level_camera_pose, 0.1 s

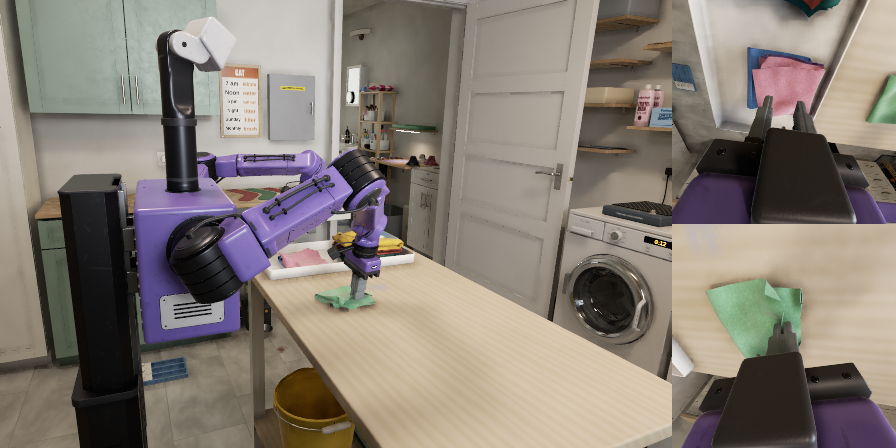R 68 483 1155, -10 98 16, 56 19 -81, 2. L -78 385 1466, 0 100 0, 40 0 -92, 32. Base. Camera 1357, 1 24 97, 100 -2 0
R517621539490598516556519419002 L481596617500600500540500408032 B500500500

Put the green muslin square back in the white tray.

R517618538480593530552536423000 L481596616
